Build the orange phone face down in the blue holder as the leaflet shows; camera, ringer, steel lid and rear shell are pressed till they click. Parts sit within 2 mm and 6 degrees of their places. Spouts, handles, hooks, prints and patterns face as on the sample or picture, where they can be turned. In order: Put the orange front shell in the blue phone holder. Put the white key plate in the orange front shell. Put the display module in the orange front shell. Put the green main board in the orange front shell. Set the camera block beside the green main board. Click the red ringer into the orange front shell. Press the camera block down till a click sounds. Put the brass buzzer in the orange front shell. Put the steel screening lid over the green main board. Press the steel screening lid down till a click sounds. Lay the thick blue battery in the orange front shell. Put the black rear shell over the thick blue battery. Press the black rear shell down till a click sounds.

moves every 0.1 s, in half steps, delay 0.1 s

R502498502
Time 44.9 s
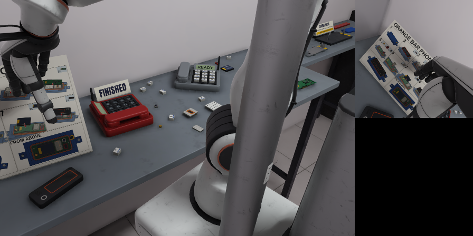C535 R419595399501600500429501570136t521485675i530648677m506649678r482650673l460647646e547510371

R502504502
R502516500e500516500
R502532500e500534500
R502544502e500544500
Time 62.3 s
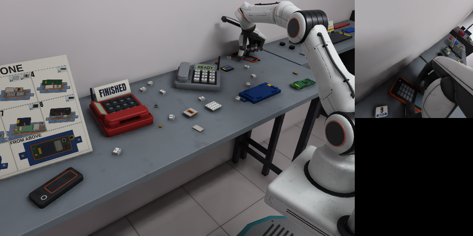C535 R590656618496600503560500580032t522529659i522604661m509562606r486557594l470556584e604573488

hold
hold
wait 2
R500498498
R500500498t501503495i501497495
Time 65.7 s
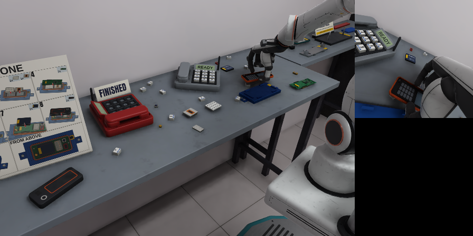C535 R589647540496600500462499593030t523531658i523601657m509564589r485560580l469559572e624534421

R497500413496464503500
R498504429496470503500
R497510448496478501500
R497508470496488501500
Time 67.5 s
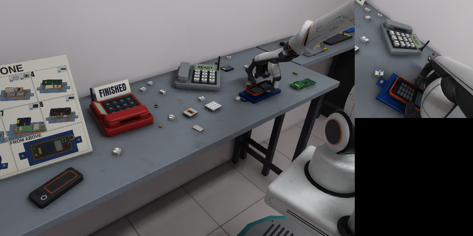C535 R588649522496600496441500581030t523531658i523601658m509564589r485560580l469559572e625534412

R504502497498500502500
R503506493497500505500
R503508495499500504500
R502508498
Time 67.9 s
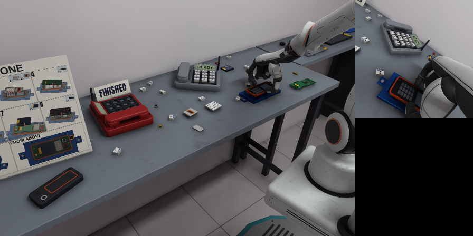C535 R588650522493600495441500581030t523531658i523601658m509564589r485560580l469559572e625534412

R500508498
R500510498
R500510500
R500510500
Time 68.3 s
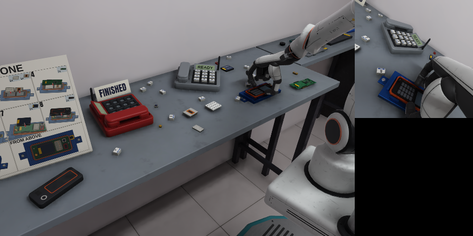C535 R588652522493600495441500581030t523532657i523602658m509564589r485560580l469559572e625534414

R500498500
hold
hold
hold
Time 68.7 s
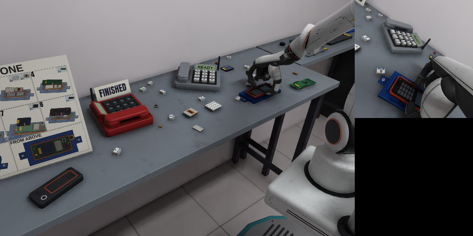C535 R588652522493600495441500581030t523532657i523602658m509564589r485560580l469559572e625534413

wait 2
R502492498t500506498i501494499
R502486498t500501500i500499500
R500488500t500499502i500501502
R500494500t497498504i499502503
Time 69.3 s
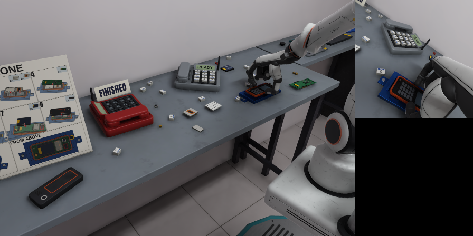C535 R589650521493600495441500581030t523532657i523602658m509564589r485560580l469559572e625534412

Rt500497505i499503505
Rt498498502i499502504m500498506r500497504l501498505
Rt499499501m500499508r500497509l500498505
Ri500501501m500500508r500497508l501497505
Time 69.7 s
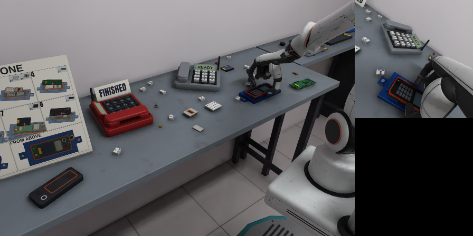C535 R589650521493600495441500581034t521529662i522605664m509563593r486558582l469558575e625534412

R500496500t500499501m500500508r500500503l501499506
R500486500t501499500m500499507r500500503l501499506
R493474495t501499500m500499505r500500503l501500505
R471476483500498498500m500499503r500500503
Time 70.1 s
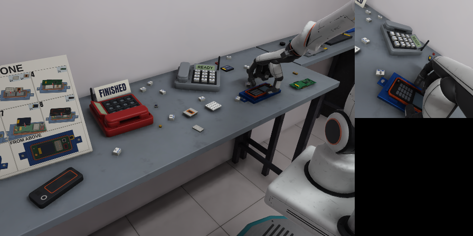C535 R588648521493600495441500581035t521528663i522606664m509562603r486557590l469555583e625534410

R446486467500496498500t501502496i501497495r500500504
R425496454502496498500t502505492i502495492m500500501r500500503
R416504447504496497500i501495493
R409506444504494497500t500501501i500499500
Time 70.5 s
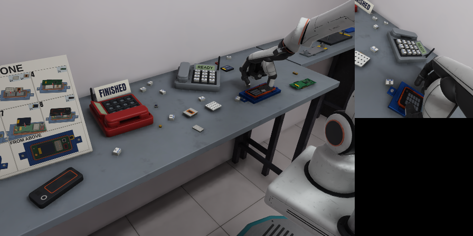C535 R576645514495600496439500579029t523531657i523601658m509562605r486557594l470556584e628535404

R409506444502494500500t500504500i500496499m500500497r500501497l500500498
R409508443502496500500t500501500i500500499m500501500r500501500l501500500
R411508444502496500500t500501502i501497497m500500499r500500499l500500499
R414506446502494500500t501499498i500501500m500500502r500500502l500500501
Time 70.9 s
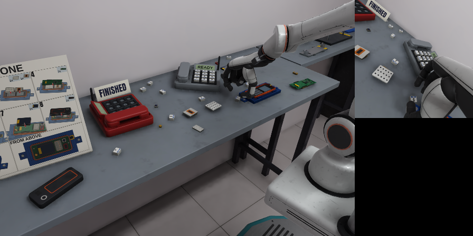C535 R556647502499600499436500577025t523534656i524599656m509562604r486558593l470556584e633535405

R421506451l500500501
R436504460500496500500t500500497m500500501r500500501
R455504471i500501500
R477502486
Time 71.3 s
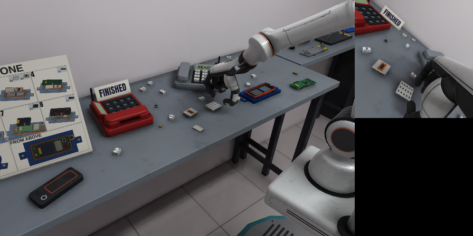C535 R542648493501600500434500575026t524533655i524599656m509562606r486557594l470556585e633534408

hold
hold
R502500500
R500502500
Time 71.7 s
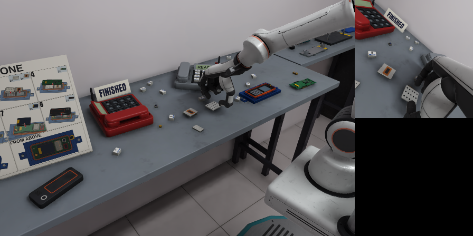C535 R539649491500600500433500575026t523534654i524600656m509562606r486557594l470556585e632534410

R498508500
R494516501
R494518501
R498516500
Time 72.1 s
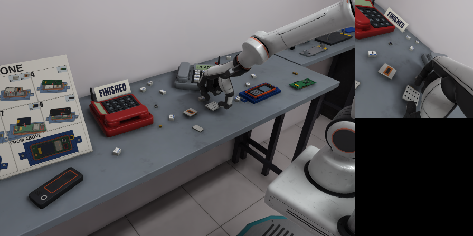C535 R538651491500600499433500575026t523534654i524600656m509562606r486557594l470556585e631534411

R500512498
R500506500
R500502500
hold
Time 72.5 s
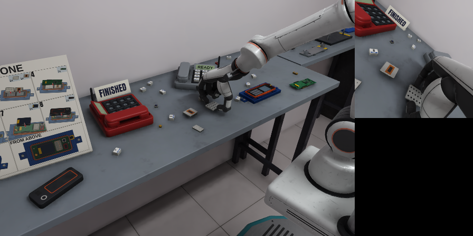C535 R537654491500600499433500575026t523534654i524600656m509562606r486557594l470556585e629534412

R502500500
hold
Rt501506500i500495500
Ri501490500
Ri501495500
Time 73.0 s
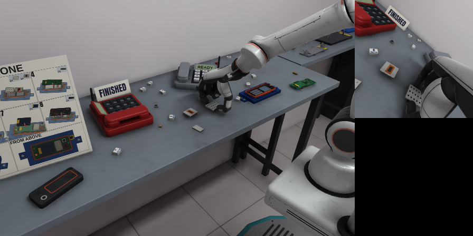C535 R537654491500600500433500575022t524537654i524597656m509562606r486557594l470556585e629534412

Rt500502500i500495500
Rt500500499i500498499m500500499r500500499l501500499
Rt500503498i501496498m500500496r500500496l501501496
Rt500506497i501494497m500499495
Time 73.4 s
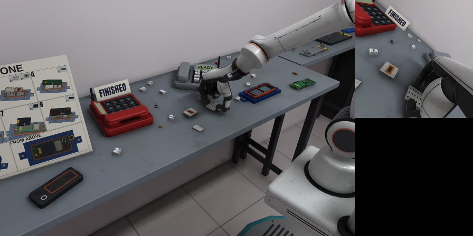C535 R537654491500600500433500575019t524538655i524593657m509562605r486557594l470556585e629534412

Rt501507498i501493498m500500495r500500496l501501496
Rt501505499i501495499m500500495r500500496l501501497
Rt500498502i499502502m500501505r500500504l500499504
Ri499503502m500500507
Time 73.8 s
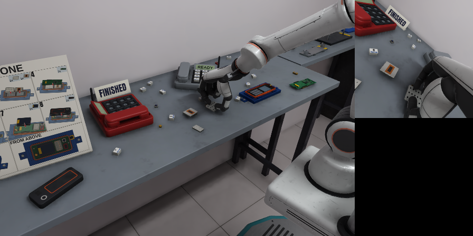C535 R537654491500600500433500575008t525544652i526586654m509562598r486557588l470557579e629534412

Rt500499502i499504502r500500503l500498504
Rr500500501l500500501
hold
Ri500501501
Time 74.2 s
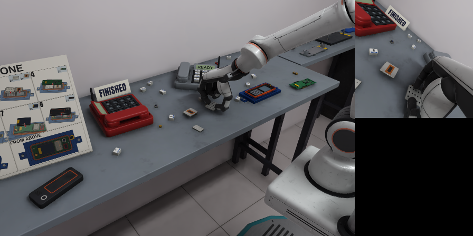C535 R537654491500600500433500575012t525543655i525590656m509561605r486557593l470555584e629534412

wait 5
Ri499500501
hold
R502494500
R502486500t500499500i499502501
R503478504t499493500i499507500
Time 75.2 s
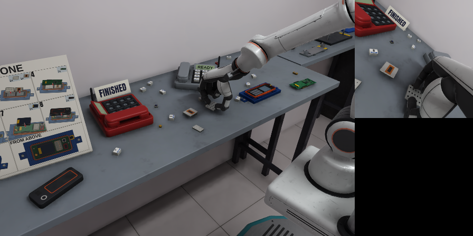C535 R537652491500600500433500575012t525543655i524591657m509561605r486557593l470556584e630534412

R505476507t499490500i499509499
R505484505
R502494502
hold
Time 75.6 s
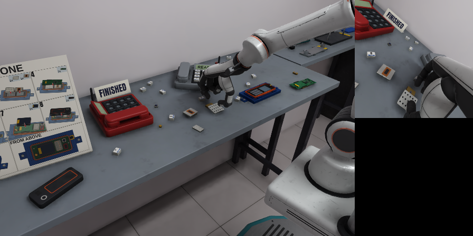C535 R538649492500600500433500575026t524533655i523599656m509562605r486557593l470556584e631534410

hold
hold
hold
R502500500500504500500t500499500i500501500
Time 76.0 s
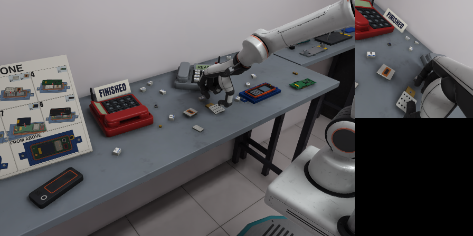C535 R538649492500600500433500575026t524533655i523600656m509562605r486557593l470556584e631534410

R502500500500510500500t500498501i500502501
R502498500500518502500
R502498498498524502500
R503500495498528502500
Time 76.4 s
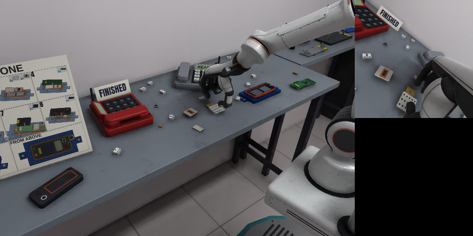C535 R538649492499600499444500583029t524531656i523601657m509562605r486557593l470556584e632534410

R503500495498532502500
R506500497498534502500
R504500497499536504500
R503500495499536504500
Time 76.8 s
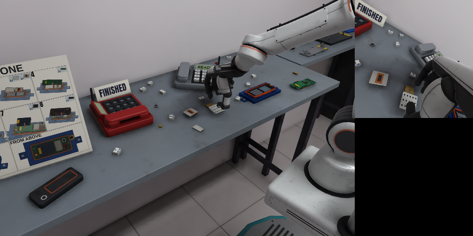C535 R539649491496600499463500593029t524531656i523601657m509562605r486557593l470556584e632534411

R503500495498534502500
R504500497498536502500
R503500495500536502500
R503500495501534504500
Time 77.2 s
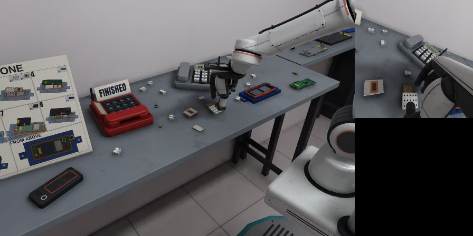C535 R540649490493600500490500600029t524531656i523601657m509562605r486557593l470556584e631534413

R505500495499534504500
R505502495498534502500
R503500495500534502500
R503502495500536502500
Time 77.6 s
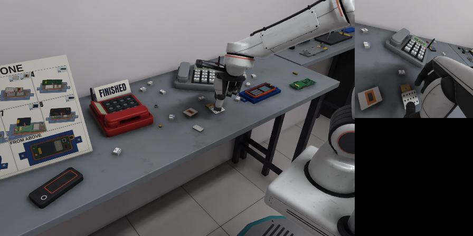C535 R540649489490600502517499599029t524531656i523601657m509562605r486557593l470556584e627534415

R503502495498534502500
R503502495499534504500
R503500495501534504500
R505502495500534502500
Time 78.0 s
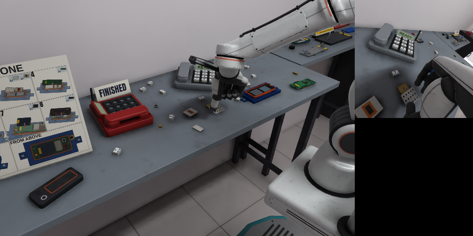C535 R541649488488599506543500590029t524531656i523601657m509562605r486557593l470556584e622534418

R503502495500534502500
R503502495500534502500
R503500495502534502500
R503500495502532502500
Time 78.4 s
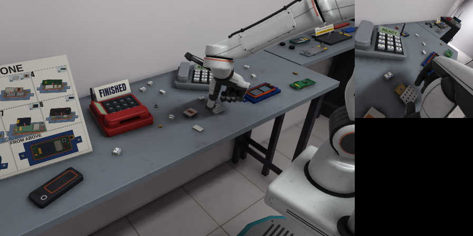C535 R541649487489599511568500573029t524531656i523601657m509562605r486557593l470556584e613534421

R503502495500528502500
R504502497500522502500
R504502497500516500500
R502500500500508500500
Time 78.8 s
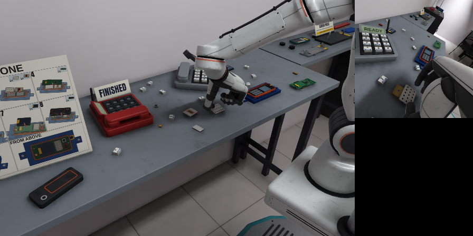C535 R542650487490598514580500560029t524531656i523601657m509562605r486557593l470556584e609535422

hold
hold
hold
R500500502
R499502504
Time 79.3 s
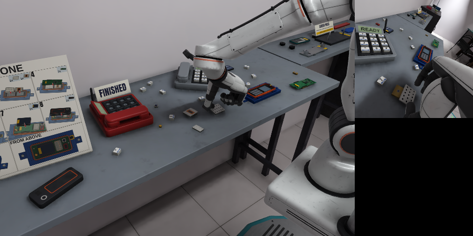C535 R542650487490598514581500559029t524531656i523601657m509562605r486557593l470556584e608535422

R499506506
R499506506
R497506507
R499506504
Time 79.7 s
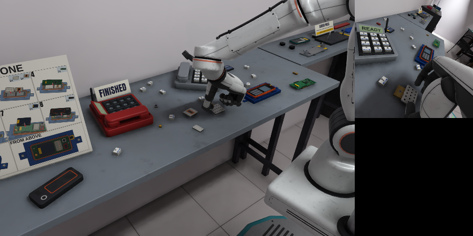C535 R541651488490599514581500559029t524531656i523601657m509562605r486557593l470556584e607536423

R501508504
R500510502
R500510500
R502508500
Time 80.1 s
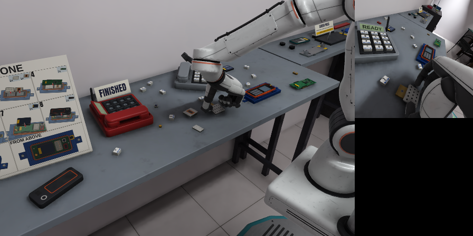C535 R541654489490599514581500559029t524531656i523601657m509562605r486557593l470556584e605536424

R502508500
R502510500
R502510500
R502510500
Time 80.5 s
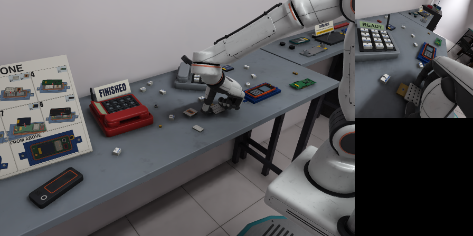C535 R541656489490598514581500559029t524531656i523601657m509562605r486557593l470556584e604536424

R502506500
R502498500t499500500
hold
hold
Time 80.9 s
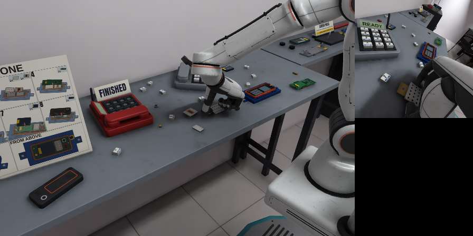C535 R541656489490598514581500559029t523531655i523602657m509562605r486557593l470556584e604536424

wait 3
R502496502
R502494502t501502499i500497499
Rt501505499i500495499
hold
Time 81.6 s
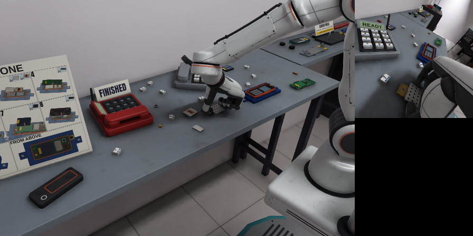C535 R541656489490598514581500559026t523533655i523599657m509562605r486557593l470556584e604536424

Rt500502500i500499500
Rt500504499i500497498m500500499r500500499l501500499
Ri501496498m500500496r500501496l501501497
Rt501505499m500499495r500500496l501500496
Rm500500495r500500496l500500496
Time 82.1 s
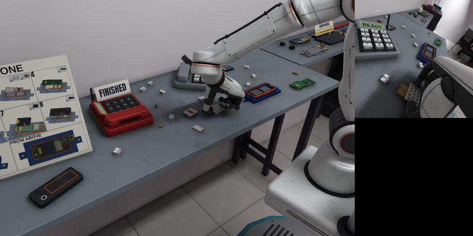C535 R541656489490598514581500559024t523534655i524599656m509562604r486557592l470556583e604536424

Rm500500496r499501497l500501497
Rm500501497r499501497
hold
R502498500
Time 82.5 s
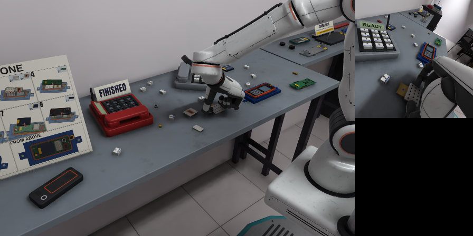C535 R541656489490598514581500559024t523535655i524599656m509562598r486558587l470557579e604536424

R502488500
R505476503498500500500
R520468513493500497500t500505498i500495499m500500498r500501498l500500499
R539468528489502494500t500506498m500500497r500501497l500500498
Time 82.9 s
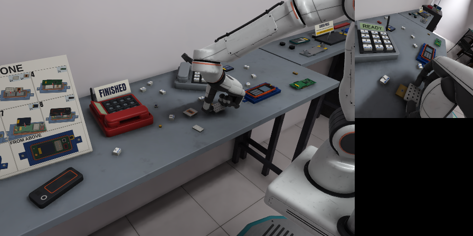C535 R541653489490599514580500559024t524535655i524599656m509562597r486558587l470557578e606536424

R560476542490502491500i501494498m500501497r500501497l500501497
R574484554493500493500t500507498i501493498m500501497r500501497
R583490557493500495500
R585490558495500495500t501508498i501492498m500501497r500501497l501501498
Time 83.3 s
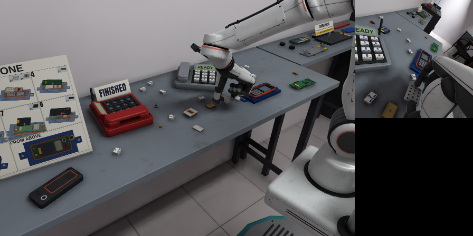C535 R555648498495600505581501559025t523535655i524599657m509563593r486559583l469558575e614535423

R585492558497500494500
R583494557499502494500
R578498554499502494500i501492497m500500498r499501498l500500499
R569502549499500494500
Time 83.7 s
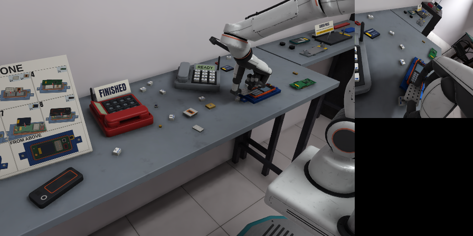C535 R574646511497600501581502559025t524535655i523599657m509564591r486560580l469559573e618534423

R553506538
R539510526
R518508513502500498500
hold
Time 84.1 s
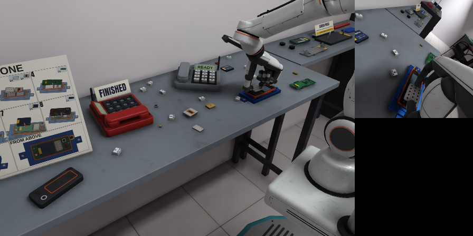C535 R584648518499600499581501559025t524535655i523599657m509564589r485560579l469559573e618534424

hold
hold
R502500498
R502504500507500503500
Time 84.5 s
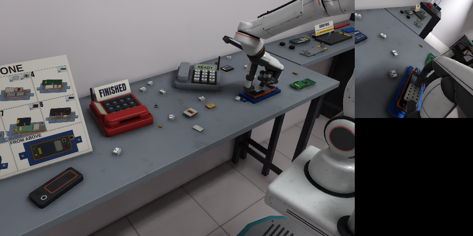C535 R584648518500600500581500559025t524535655i523599657m509564589r485560579l469559573e618534424

R502508500512498508500
R504510497512498508500
R504508497509498507500
R500508498
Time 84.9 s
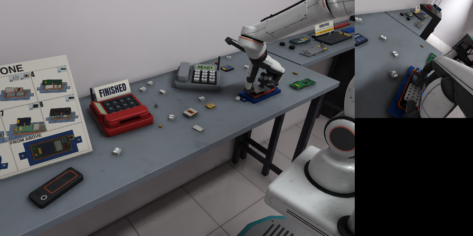C535 R584650518495600507580500560025t524535655i523599657m509564589r485560579l469559573e621534421

R500510498502500502500
R500510500
R502508500
R502500500
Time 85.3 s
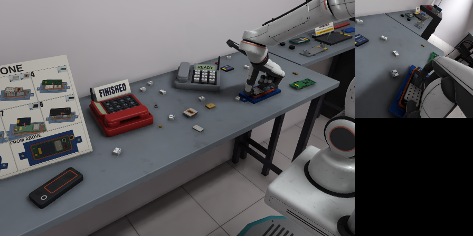C535 R584652518493599509580500560025t524535655i523599657m509564589r485560579l469559573e621534421

hold
hold
hold
hold
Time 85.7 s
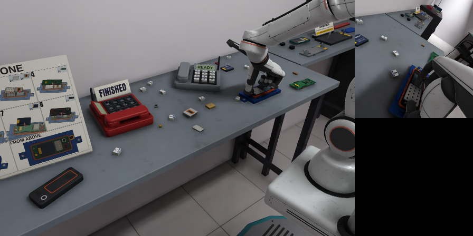C535 R584652518494599509580500560025t524535655i524598657m509564589r485560579l469559573e621534421

hold
Rt500505498i501495498
Rt500501500i500499500
Rt500499500i500501500
Rt500498500i500502500
Rt500497500i500503500
hold
